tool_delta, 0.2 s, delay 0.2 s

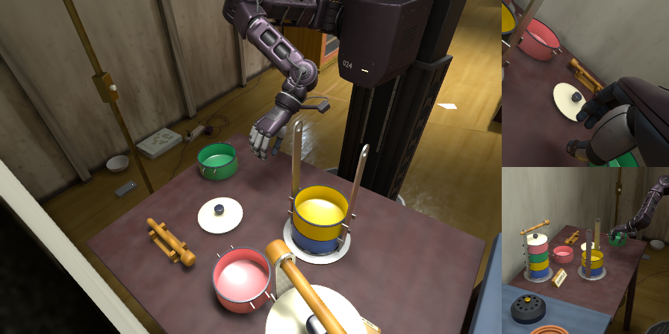R 13 455 553, -17 98 -12, -72 -21 -66, 22, tips 12 22 105, 18 57 106, 4 56 106, -11 57 102, -23 58 91. Base. Camera 564, -5 67 74, 100 7 0

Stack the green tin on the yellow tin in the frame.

R406508529502495532501t500500500i500500500m500500500r500501500l500500500 B500500500
